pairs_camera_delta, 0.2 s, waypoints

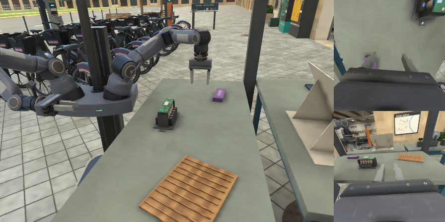R -375 -19 852, 99 6 -12, -13 45 -88, 25. L 175 -156 1141, 3 89 45, -96 -10 28, 72. Base. Camera 529, -4 -89 -45

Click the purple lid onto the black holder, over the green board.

R: position x=+0 y=+0 z=+0 rotation rx=-0.1 ry=+0.0 rz=+0.0 | L: position x=+51 y=-3 z=+45 rotation rx=+0.6 ry=+1.1 rz=+0.2 grip=+3 | base forward=+0 left=+0 turn_left=+0.0
